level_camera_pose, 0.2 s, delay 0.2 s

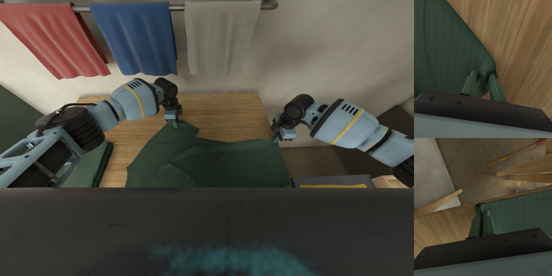R 317 550 345, 1 100 0, 3 0 -100, 4. L -159 557 451, 1 100 1, 0 -1 100, 28. Base. Head 0 57. Camera 1351, 0 84 54, 100 0 0
R579638336501600500503500400004 L460639363501600501500499600028 B500500500 E500500

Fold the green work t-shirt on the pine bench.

R579638336501600500503500400003 L460640363500600500500500600022
